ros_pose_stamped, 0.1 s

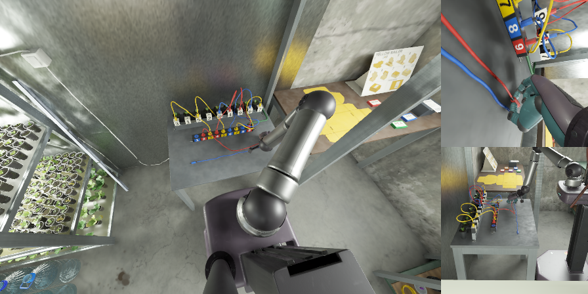R 497 -292 1, 0 -54 -84, 100 0 0, 2, tips 17 34 106, 18 58 108, 7 44 64, -10 41 57, -22 41 52. Base. Head -12 58. Camera 10 137 857, 52 -11 -85, -21 -98 0
pose: {position: {x: 0.4970, y: -0.2920, z: 0.0009}, orientation: {x: 0.678, y: 0.679, z: -0.198, w: 0.200}}
gripper: {position: 0.0018}
thumb: {thumb_x: 0.0173, thumb_y: 0.0340, thumb_z: 0.1060}
index: {index_x: 0.0184, index_y: 0.0576, index_z: 0.1079}
middle: {middle_x: 0.0066, middle_y: 0.0441, middle_z: 0.0637}
ring: {ring_x: -0.0097, ring_y: 0.0411, ring_z: 0.0573}
little: {little_x: -0.0217, little_y: 0.0408, little_z: 0.0517}
base: {forward: 0.0000, left: 0.0000, turn_left: 0.000}
head: {pan: -0.217, tilt: 1.013}

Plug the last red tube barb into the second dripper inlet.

pose: {position: {x: 0.4969, y: -0.2923, z: 0.0112}, orientation: {x: 0.677, y: 0.679, z: -0.199, w: 0.201}}
gripper: {position: 0.0000}
thumb: {thumb_x: 0.0183, thumb_y: 0.0400, thumb_z: 0.1030}
index: {index_x: 0.0194, index_y: 0.0496, index_z: 0.1039}
middle: {middle_x: 0.0066, middle_y: 0.0451, middle_z: 0.0628}
ring: {ring_x: -0.0098, ring_y: 0.0412, ring_z: 0.0571}
little: {little_x: -0.0216, little_y: 0.0418, little_z: 0.0507}
base: {forward: 0.0000, left: 0.0001, turn_left: 0.000}
